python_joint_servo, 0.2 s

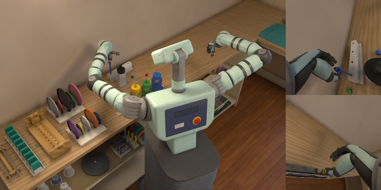R joints 70 114 -61 113 104 -57 50, 484 -459 202, 1 0 -100, 99 -13 1, 30, tips 13 18 104, 20 61 105, 6 61 105. L joints 84 45 -49 65 89 -79 38, 707 178 157, 0 0 -100, -94 33 0, 32, tips 13 -17 105, 20 -61 105, 5 -62 106. Torso joints 188. Base. Camera -902 561 1361, 68 -26 -68, -36 -93 0
right.servo_j([1.217, 1.995, -1.056, 1.964, 1.812, -1.000, 0.870])
right.gripper.move(0.030)
right.move_thumb(0.013, 0.018, 0.104)
right.move_index(0.020, 0.061, 0.105)
right.move_middle(0.006, 0.061, 0.105)
left.servo_j([1.465, 0.787, -0.862, 1.132, 1.549, -1.374, 0.660])
left.gripper.move(0.032)
left.move_thumb(0.013, -0.017, 0.105)
left.move_index(0.020, -0.061, 0.105)
left.move_middle(0.005, -0.062, 0.106)
torso.move(0.188)
base.move(0.000, 0.000, 0.000)

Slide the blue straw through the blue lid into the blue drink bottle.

right.move_middle(0.006, 0.062, 0.105)
left.servo_j([1.447, 0.785, -0.863, 1.136, 1.533, -1.354, 0.655])
left.gripper.move(0.023)
left.move_thumb(0.013, -0.023, 0.105)
left.move_index(0.020, -0.057, 0.106)
left.move_middle(0.005, -0.056, 0.106)
